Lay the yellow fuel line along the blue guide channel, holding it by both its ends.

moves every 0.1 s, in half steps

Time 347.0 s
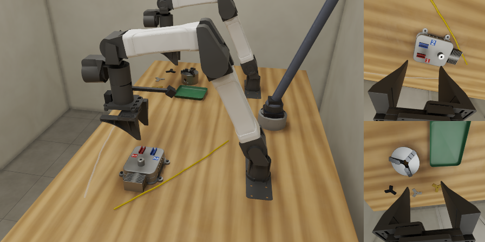C531 R492626585502600499485499401075 L470626439501600501485501401075

R500500500500500500461 L500500500500500500461
R505500484498498501500 L497500492500498500500
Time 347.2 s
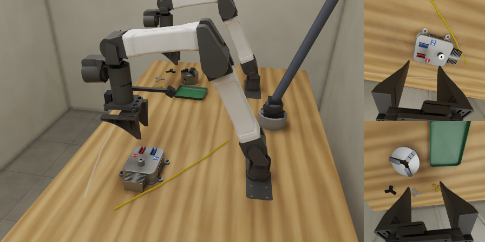C531 R492626585501600499485499401059 L470626439501600501485501401056

R513500455498496504500 L493500480500496500500
R525502420498492507500 L490500467500492500500
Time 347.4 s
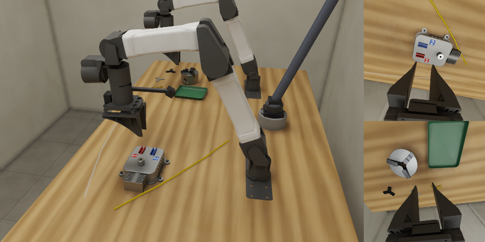C531 R493627581501600499486499401036 L470626437501600501486501401036

R535502388497486510500 L487500457500488500500
R541500370496482511500 L488502451499484498500
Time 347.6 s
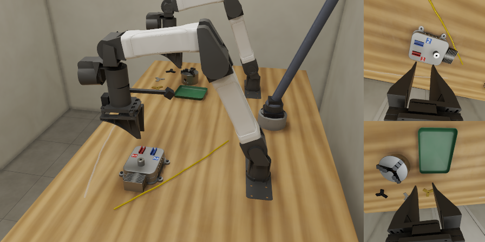C531 R495627574499600498489498401036 L469625435500600501489501401036

R548500362494480512500 L488504449500482497500
R552500364496480511500 L488506449500480497500
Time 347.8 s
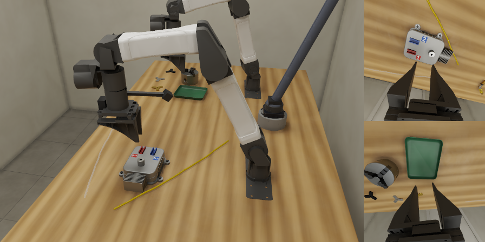C531 R499628559495600497497496400036 L468625429501600501495501400036

R554500367497480512500 L487506447499478498500
R551500370497480512500 L488506449500478500500
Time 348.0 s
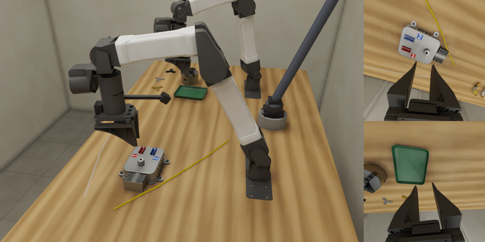C531 R503628548492600495503496400036 L467626425501600500501500400036

R551500370497480512500 L488508449500478500500
R547504365495478514500 L487510447500478500500
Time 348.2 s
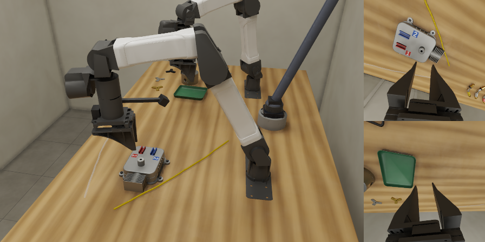C531 R507628536490599494510495401036 L466626421500600500507500400036

R542506361497478515500 L484512449500478500500
R543508359495476516500 L481514449500476500500
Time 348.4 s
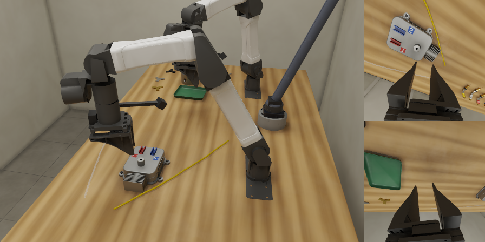C531 R511628524485599491517494402036 L465627417500600500513500401036

R547512358497474515500 L480518447500476503500
R545514359497472515500 L480520447500474503500
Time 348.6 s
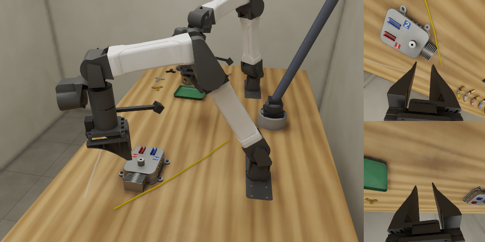C531 R515629513482598489525494403036 L464628413500600500520500402036

R545516355495472516500 L481522446500472503500
R547520355493470518500 L481524446501470502500
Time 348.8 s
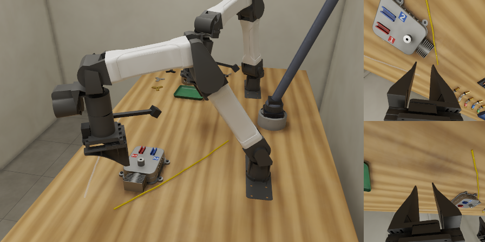C531 R519631501479597486533494406036 L462630408499600500528500404036

R549524357493466518500 L484530447500470500500
R549534361493462520500 L488536449500468500500
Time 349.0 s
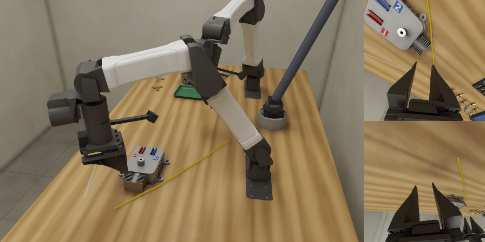C531 R522632492477596483541494409036 L461631405499600500534500406036

R547544361493458523500 L492546450500464497500
R544552373493456523500 L496550452500462497500
